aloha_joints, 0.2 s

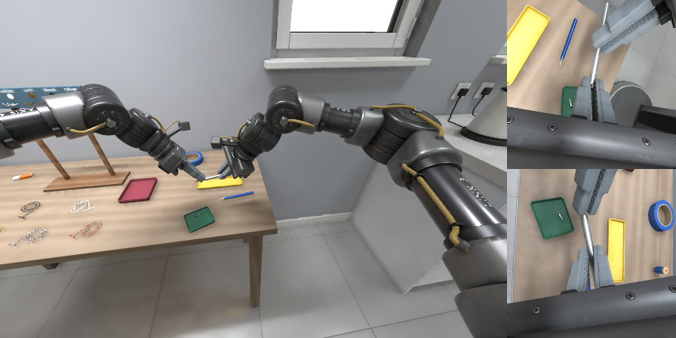R joints 100 19 -85 93 -61 -2 -125, 609 16 165, 33 53 -78, 84 22 50, 9. L joints 109 28 -102 86 -51 32 -90, 600 83 167, 2 -60 -80, -96 -24 16, 5. Torso joints 604. Camera 137 -13 516, 80 -12 -58, -15 -99 0
[1.895, 0.493, -1.786, 1.509, -0.888, 0.556, -1.575, 0.04, 1.739, 0.324, -1.484, 1.630, -1.062, -0.043, -2.177, 0.08, 0.604]

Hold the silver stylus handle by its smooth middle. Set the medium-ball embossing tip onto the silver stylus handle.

[1.892, 0.502, -1.784, 1.516, -0.883, 0.556, -1.577, 0.00, 1.739, 0.320, -1.486, 1.628, -1.063, -0.045, -2.176, 0.00, 0.604]
